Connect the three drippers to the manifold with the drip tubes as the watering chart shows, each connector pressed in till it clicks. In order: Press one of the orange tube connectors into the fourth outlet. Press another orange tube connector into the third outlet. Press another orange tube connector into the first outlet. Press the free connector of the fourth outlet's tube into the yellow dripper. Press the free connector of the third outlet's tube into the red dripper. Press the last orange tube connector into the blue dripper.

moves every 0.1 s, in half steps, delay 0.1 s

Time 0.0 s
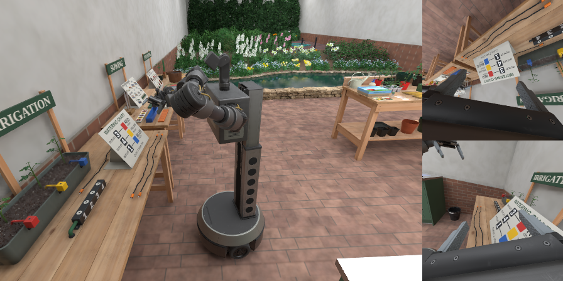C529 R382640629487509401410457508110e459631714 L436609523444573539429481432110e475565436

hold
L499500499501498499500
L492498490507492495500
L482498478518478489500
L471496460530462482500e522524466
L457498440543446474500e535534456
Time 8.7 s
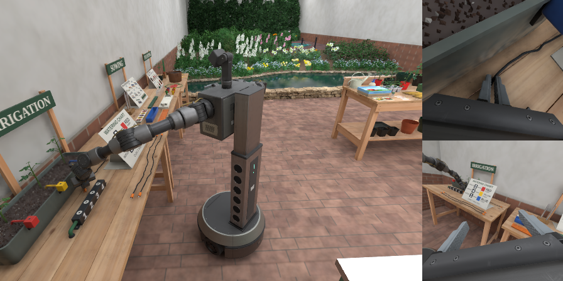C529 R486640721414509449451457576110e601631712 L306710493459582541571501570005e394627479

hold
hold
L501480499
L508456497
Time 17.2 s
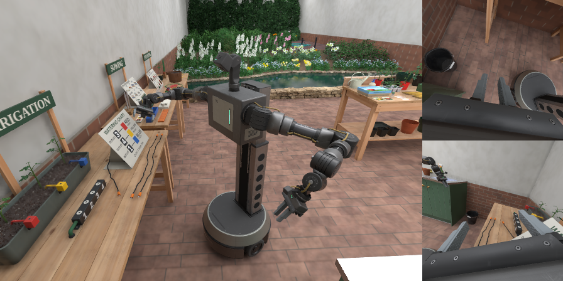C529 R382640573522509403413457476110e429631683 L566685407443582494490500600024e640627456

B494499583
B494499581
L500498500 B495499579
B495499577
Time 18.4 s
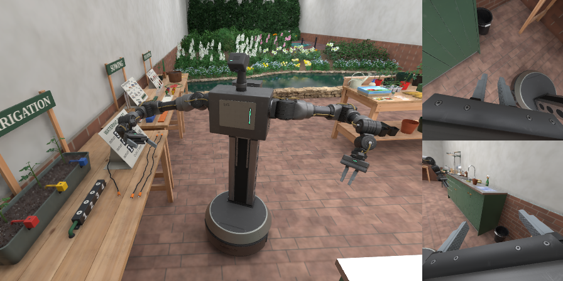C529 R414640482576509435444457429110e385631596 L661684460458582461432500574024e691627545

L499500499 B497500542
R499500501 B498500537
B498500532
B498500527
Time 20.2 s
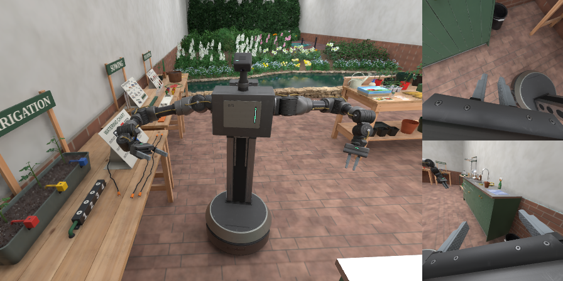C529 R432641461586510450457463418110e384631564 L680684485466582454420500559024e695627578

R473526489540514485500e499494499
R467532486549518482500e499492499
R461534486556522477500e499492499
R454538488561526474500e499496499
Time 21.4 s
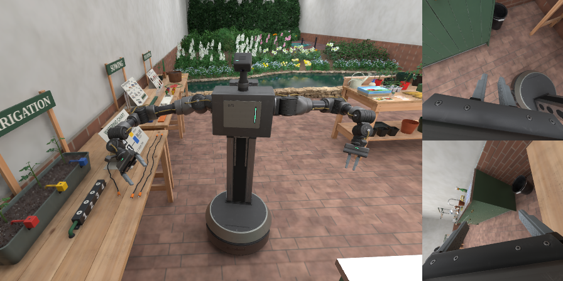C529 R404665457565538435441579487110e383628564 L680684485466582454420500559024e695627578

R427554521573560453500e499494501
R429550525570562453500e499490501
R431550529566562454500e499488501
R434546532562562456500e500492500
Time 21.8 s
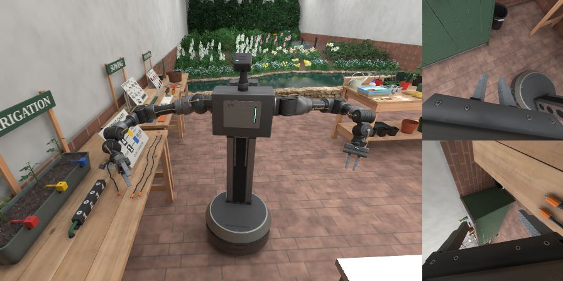C529 R390676460554552433477585548110e383627564 L680684485466582454420500559024e695627578

R437542534557562458500e500494500
R441538535553562459500e500494500
R445536537549560464500e500494500
R452532535544556467500e500494500
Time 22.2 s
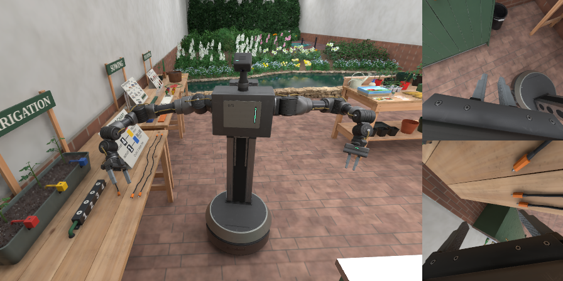C529 R377685467543564436528558577110e383626563 L680684485466582454420500559024e695627578

R456528533537552471500
R460524532533548473500
R466520531529542477500
R472516525523536483500
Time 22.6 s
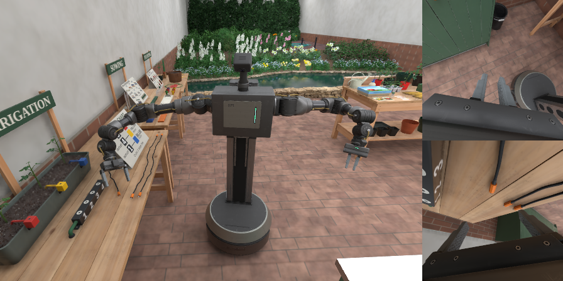C529 R367691474535572440566527571110e383625564 L680684485466582454420500559024e695627578

R478512521518530486500
R485510516514522488500
R491506510510514492500
hold
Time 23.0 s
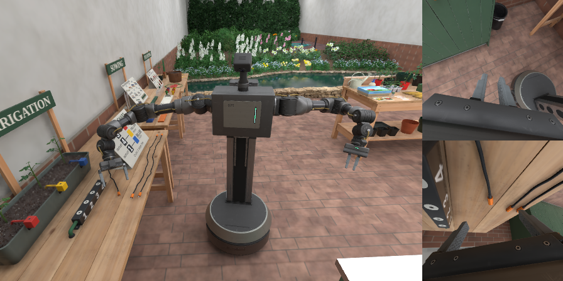C529 R363693479530577443582509557110e383625564 L680684485466582454420500559024e695627578

R499500501
R500500500500500500500
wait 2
R500500500
R500500500500502500460
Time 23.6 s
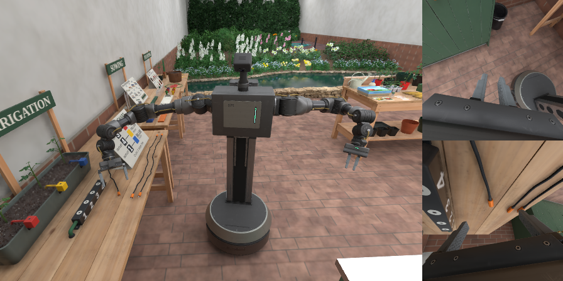C529 R362694479530577444583507555110e383625564 L680684485466582454420500559024e695627578

R500498497504506498460
R501498493508510494460
R501504490510512492460
R501510490508510494460
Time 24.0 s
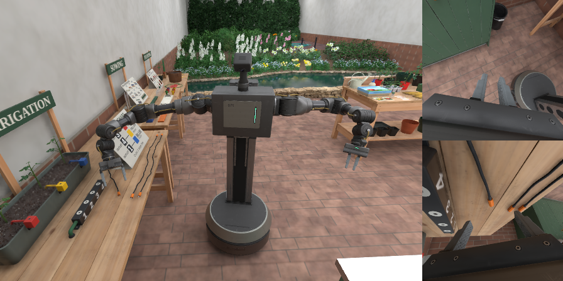C529 R362694478529578445586503551085e383625562 L680684485466582454420500559024e695627578

R500508494504506496460
R501502499501504499461
hold
hold
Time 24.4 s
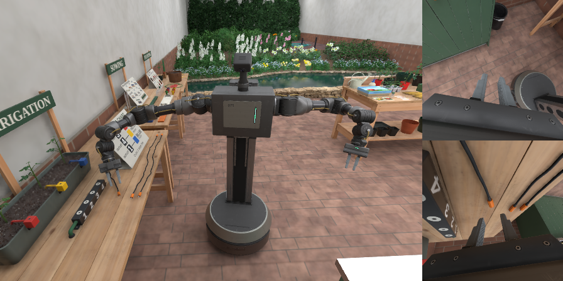C529 R362695477529579446588500547027e383627560 L680684485466582454420500559024e695627578

hold
hold
hold
R500500500
R501510496494500497500
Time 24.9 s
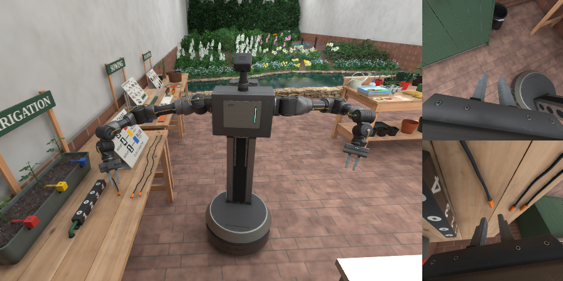C529 R362695477528579446588500547024e383626561 L680684485466582454420500559024e695627578

R506528487487500494500
R510544482482500490500e503518506
R509550484480502490500e503528508
R505546491484502491500e504530504
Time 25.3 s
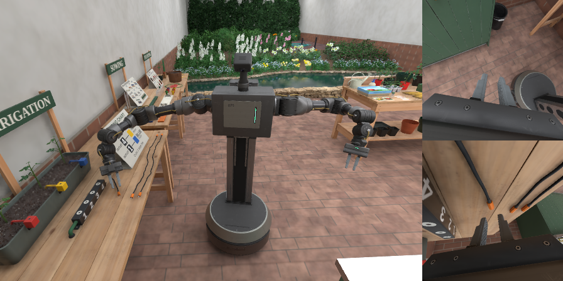C529 R364700475532574441588500547024e384629561 L680684485466582454420500559024e695627578

R501538499491502495500
R499526499496500499500
R500518500
R500510500
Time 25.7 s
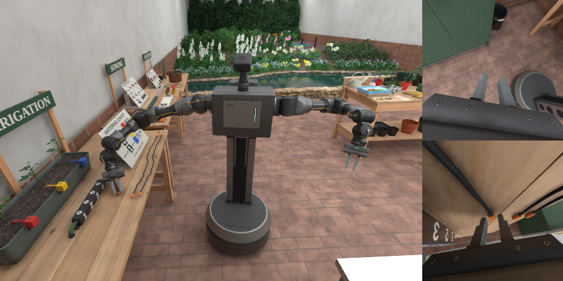C529 R364707474534568435589500546024e385634561 L680684485466582454420500559024e695627578

R500504500
hold
hold
R500500500500500500476
hold
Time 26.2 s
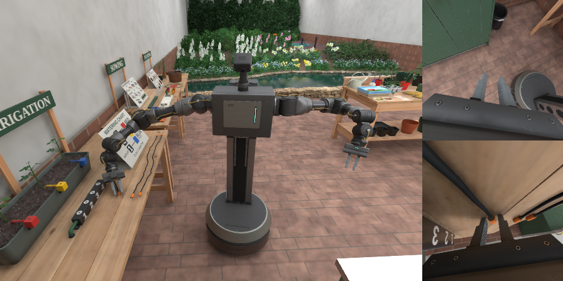C529 R364709474534568435589500546024e385635560 L680684485466582454420500559024e695627578

hold
hold
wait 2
R500482500499500501500
R499464499495498506500
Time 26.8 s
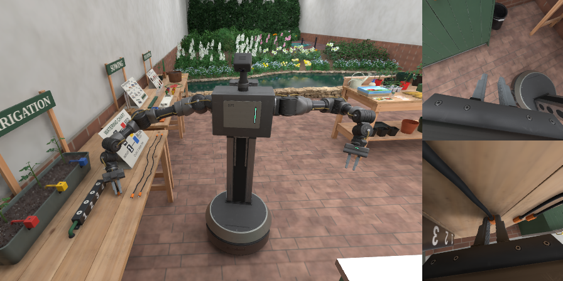C529 R364709474534568435589500546014e385635560 L680684485466582454420500559024e695627578

R496458502488496516500
R494462503481494526500
R493466502480494534500
R493468502479494535500
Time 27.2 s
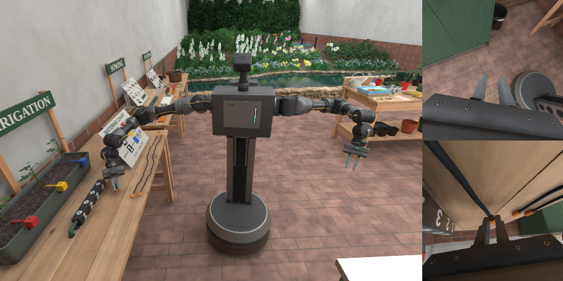C529 R363702474529567431587512548014e384629568 L680684485466582454420500559024e695627578

R494472500482494535500
R493474502483494536500
R490476502486496539500
R492478503489496539500
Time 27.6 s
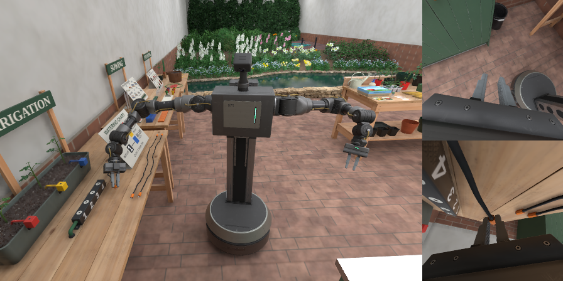C529 R362696474515563424578539549014e383620575 L680684485466582454420500559024e695627578

R492478503491496540500
R490480505492496539500
R490482505496496540500
R490484505498496541500
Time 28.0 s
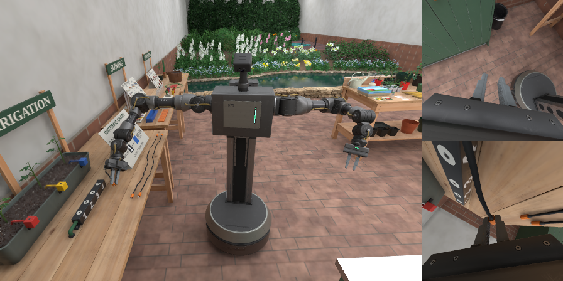C529 R360692475501560420562562547014e383613578 L680684485466582454420500559024e695627578

R489484506501498541500
R490486508503498541500
R489484506506498541500
R490486505508498539500
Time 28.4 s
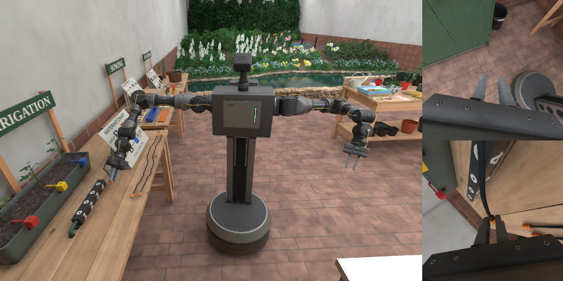C529 R358689476485558420541577549014e383608579 L680684485466582454420500559024e695627578

R490488505510498539500
R489488506512498538500
R489488506515498538500
R489490509517498537500
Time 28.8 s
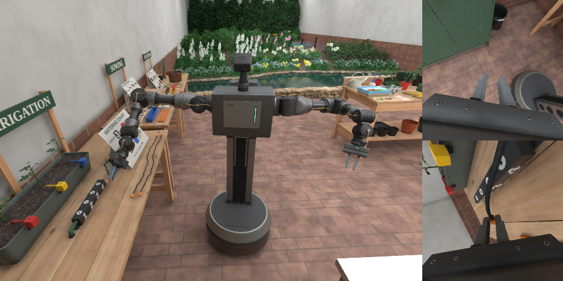C529 R356686477471557424518582554014e384606579 L680684485466582454420500559024e695627578

R490492508519498536500
R489494506523498534500
R487494505524498533500
R487494505526498531500
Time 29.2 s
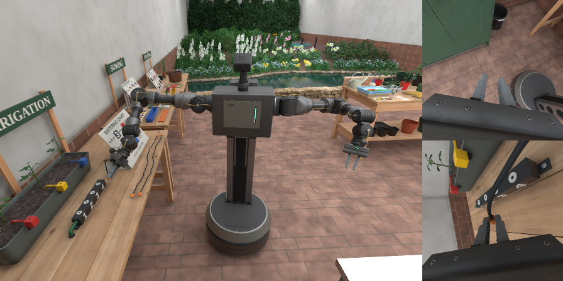C529 R354684479457558431497576565014e384606579 L680684485466582454420500559024e695627578

R486496506527498530500
R486498506530498527500
R486500506531496525500
R485500505534496525500
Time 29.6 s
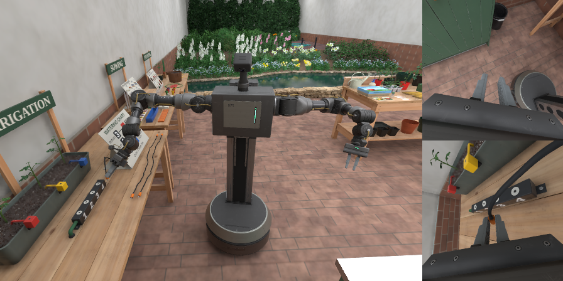C529 R351683480446560441482560578014e383609577 L680684485466582454420500559024e695627578

R483502504534496522500
R485504502535496521500
R483508501536496519500
R480512501538496518500
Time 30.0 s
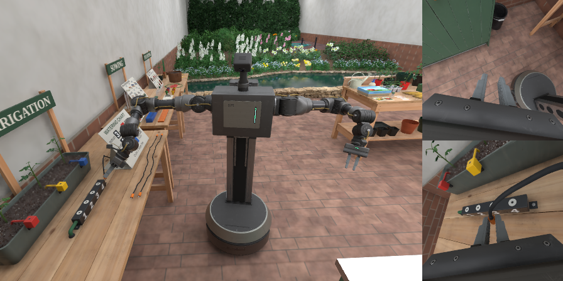C529 R348684481438563453471536588014e383618574 L680684485466582454420500559024e695627578

R477514498538494515500
R477516498536494511500
R483512498530496508500
R489508498519498506500
